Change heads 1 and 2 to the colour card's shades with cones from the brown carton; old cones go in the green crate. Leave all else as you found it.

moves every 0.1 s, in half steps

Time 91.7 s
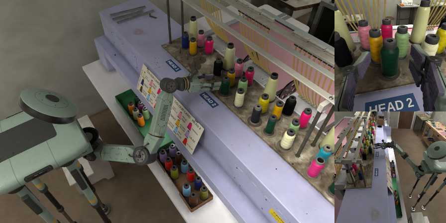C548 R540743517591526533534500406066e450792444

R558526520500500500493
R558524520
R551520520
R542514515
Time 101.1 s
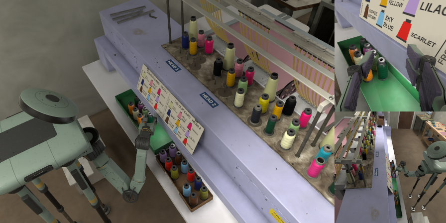C548 R450820529510527596599500490055e420885439

R550394448502524500511
R555396453502524500500
R560394454502526500500
R560398456502528500500
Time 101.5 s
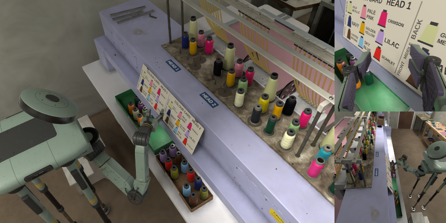C548 R462797518527527592596500472067e432863427

R561400458502528500500
R561400458502528500500
R565398458502528500500
R569402459502530500500
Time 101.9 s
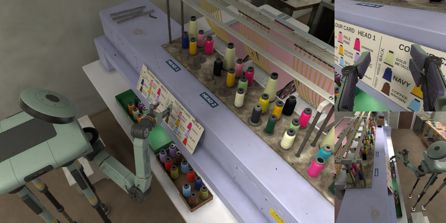C548 R475776509545527585588500453066e438841420

R574404462502532498500
R578414465502532498500
R589420469502534498500
R600430472502536500500
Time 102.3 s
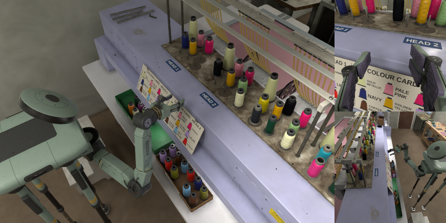C548 R493756501564526572575500434066e441821419

R608440477502536500500
R613454482500538498500
R620464487500540498500e518444535
R623476490502540498500
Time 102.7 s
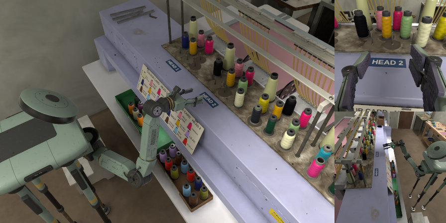C548 R518745497581527552554500416066e443806424

R622484494502538498500
R618488495500536498500
R608490497500534498500
R585494498500526498500
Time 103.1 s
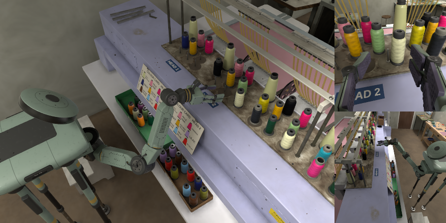C548 R543742496592527530531500405066e448795436

R557496500500518498500
R531498500
R510502500500504498500
hold
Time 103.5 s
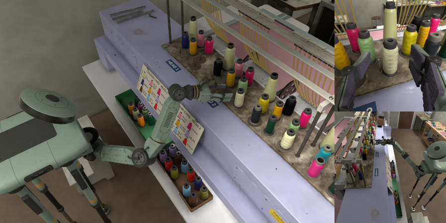C548 R551741495594526522523500403066e449792440

R500502502
hold
hold
hold
R500502502
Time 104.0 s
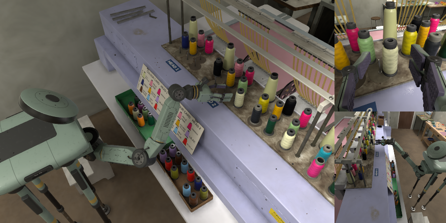C548 R551741496594526522523500403066e449792441

hold
hold
hold
R513506503
R530514508
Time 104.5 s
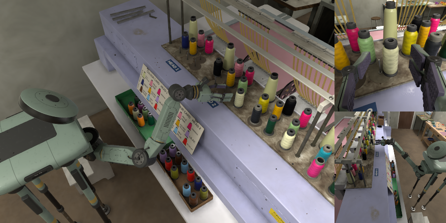C548 R552742496594526522523500403066e449793441

R547522510
R558526512500500500493
R558524512
R554520511
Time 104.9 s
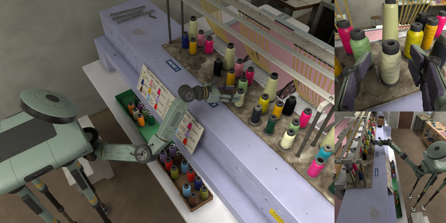C548 R563747499594527522523500403061e452793448

R545514509
R532510507
R517504504
hold
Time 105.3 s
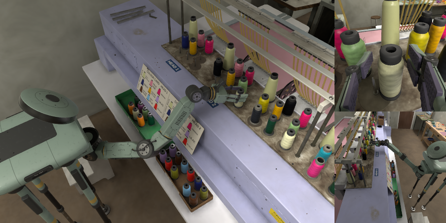C548 R571750500594526522523500403059e454792453

hold
R500500500502500500461
hold
hold
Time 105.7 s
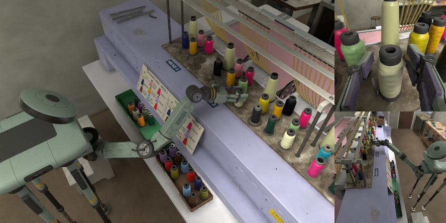C548 R571749500594526522523500403053e454793453

hold
hold
hold
hold
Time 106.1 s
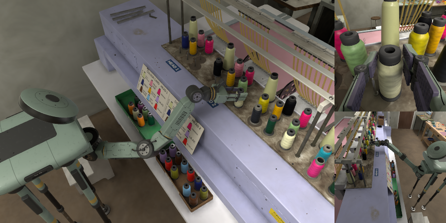C548 R571749500594526522523500403041e454793453

hold
R500496500
R500482500
R498464500
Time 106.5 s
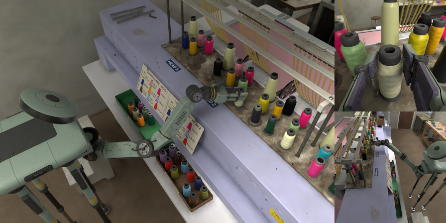C548 R571748500594526522523500403041e453791454

R498442500
R496428499
R470436494
R442450488
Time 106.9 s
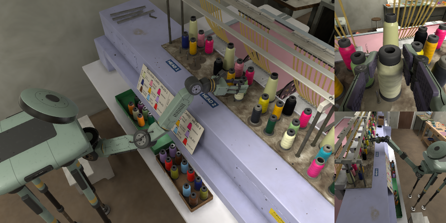C548 R568735500594526522523500403041e451781460

R422474480e491514439
R413492478
R429502483
R452502488
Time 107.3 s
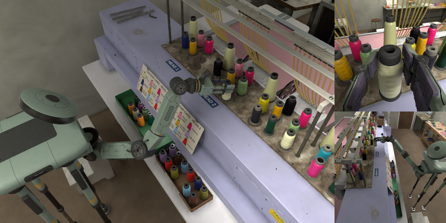C548 R552731496594525522522500403041e448785446

R474502495
hold
hold
hold
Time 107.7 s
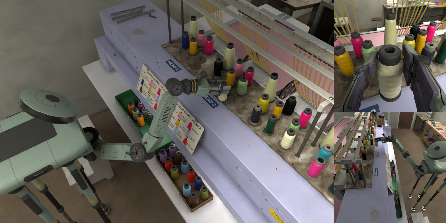C548 R548731495594526522523500403041e448785444

hold
hold
R500500498
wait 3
R482502500500496500500
R458504503500490500500
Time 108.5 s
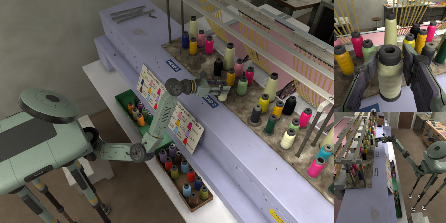C548 R547732495594526523524500403041e447786443

R427506503500484500500
R404510508500478500500
R388514510498472500500
R384516511498470502500e488540455
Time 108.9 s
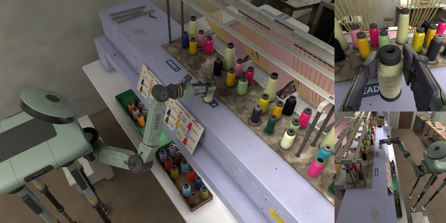C548 R528734497590525537538500407041e444793431

R380522513500468502500
R385530518500468502500
R390540522498468502500
R391552527498466502500
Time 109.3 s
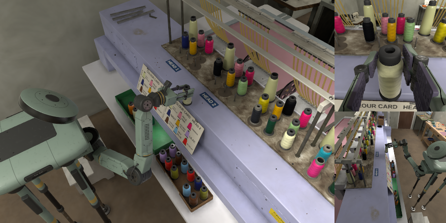C548 R502740500579525556558500418041e442804423

R400562532498466500500
R408570536498466500500
R418578538500468502500
R425586541500468502500e507588513
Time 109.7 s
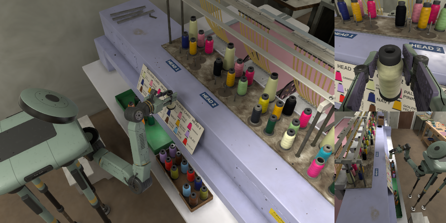C548 R482755507564525573575500434041e442820421

R432590543498468502500
R432594547498468502500
R435594549500470500500
R439594548500470500500
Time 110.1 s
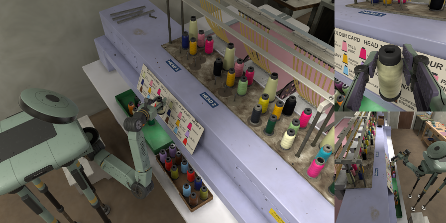C548 R467775517546525585588500452041e441841424

R441594548498470502500
R443596549498470502500
R445596551498470500500
R448596552500470500500
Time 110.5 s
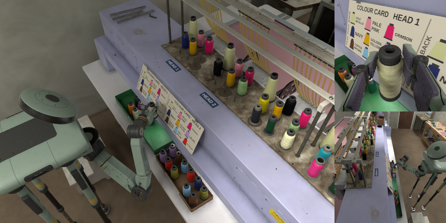C548 R455796528526526593596500473041e437862431

R448598554500470500500
R451598556498470500500
R456596554498472500500
R459598556498472500500
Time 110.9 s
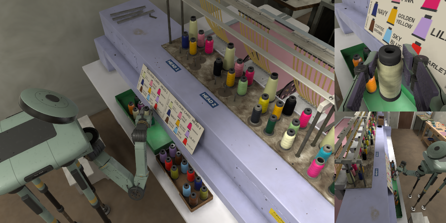C548 R444818540505525597600500495041e426883443

R462598559498472500500
R465596557498474500500
R474592542498480500500
R483590526498486500500
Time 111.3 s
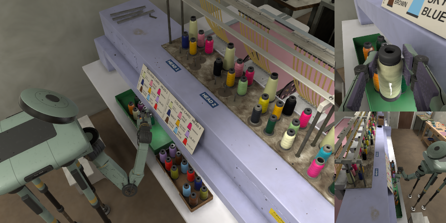C548 R436839552487525596599500514041e410898456

R492584512
R498576502
R500570500
R500562500
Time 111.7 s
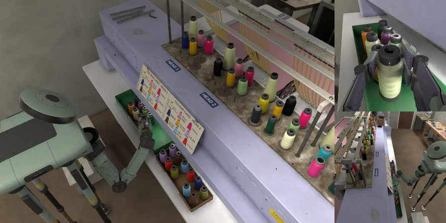C548 R435856553484525596599500516041e390907468

R498546500
R500532500498500498514
hold
R500504500
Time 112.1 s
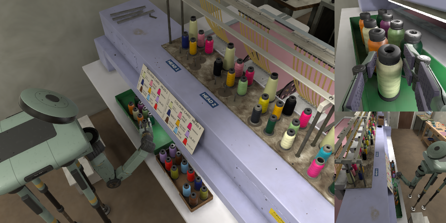C548 R435863553484526595599500516048e381909475

hold
R500500500
hold
hold
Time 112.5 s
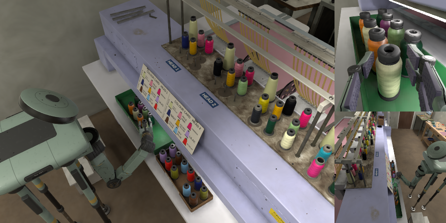C548 R435864553484526595599500516055e382909475

R500482492
R503460483
R507436474
R510418471
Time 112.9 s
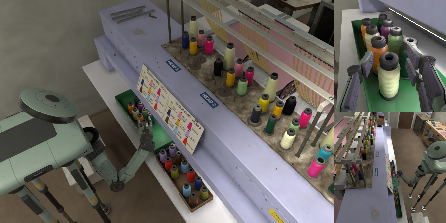C548 R436856550484526595599500516055e391907467

R516398470500504502500
R523386473502508502500
R525380474502510500500
R523380475502512500500
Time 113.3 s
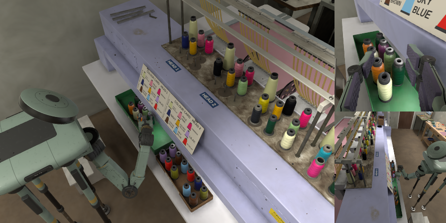C548 R440832544489527596599500512055e417892450

R526380476504516499500
R530382477504518501511
R537382480502520502500
R541382483502520500500
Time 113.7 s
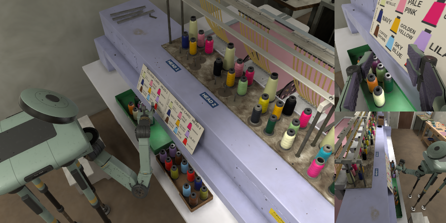C548 R447806539501527596600500498061e436869440

R544386486502522500500
R548384488504524499500
R551386489504524499500
R555386490502526502500
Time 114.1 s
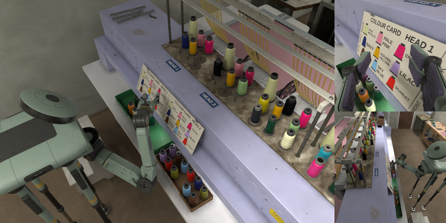C548 R457781536517526595598500482066e447844435

R562390493502528500500
R569398495502528500500
R582408503502530500500
R594416508502534500500
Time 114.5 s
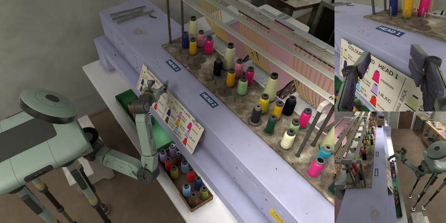C548 R472758536536527589593500462066e451819435

R601434513502536500500
R608448518502536498500
R618462524502536498500
R621474529502536500500e510452545
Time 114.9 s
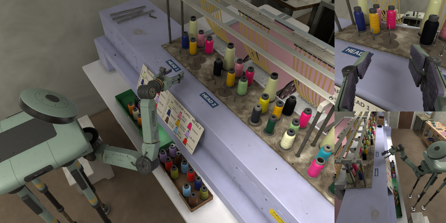C548 R495746540558526577580500440066e452803441

R621484529500536500500e511460553
R623490531500536498500e510462557
R617492530502534498500e506462558
R608494528502532498500
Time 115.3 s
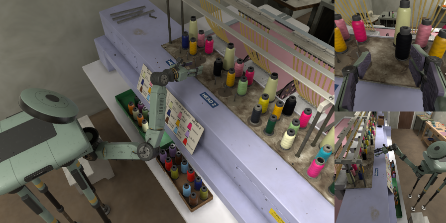C548 R521742547575526561563500422066e454793453

R582496521500526498500
R558498512500518498500
R529500504
hold
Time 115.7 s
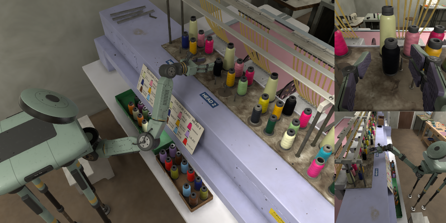C548 R533741550582526551552500415066e454788462

hold
hold
hold
hold
R502502502
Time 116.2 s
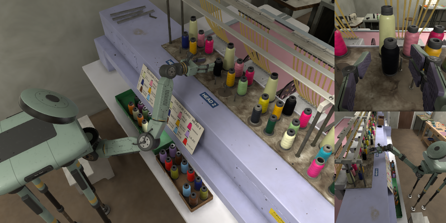C548 R534741550582526550552500415066e454789462

hold
hold
hold
R512506508
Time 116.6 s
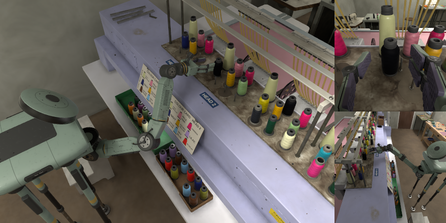C548 R534741551582526550552500415066e454789462

R528514515
R542524524
R551528528500502500493
R551524530
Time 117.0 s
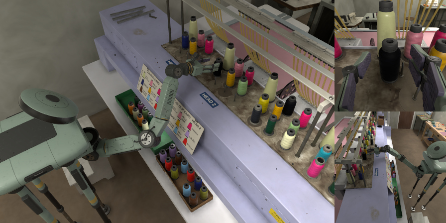C548 R542746555583526550552500414064e455790468

R547518529
R540514524
R528510516502500500461
R514504509
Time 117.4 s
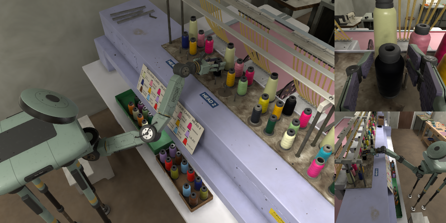C548 R551749561583526550552500414055e456790475

hold
hold
hold
hold
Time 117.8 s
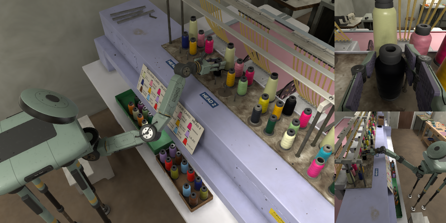C548 R552750561583526550552500414047e456790476

R500496500
R500482500
R498462500
R498440500
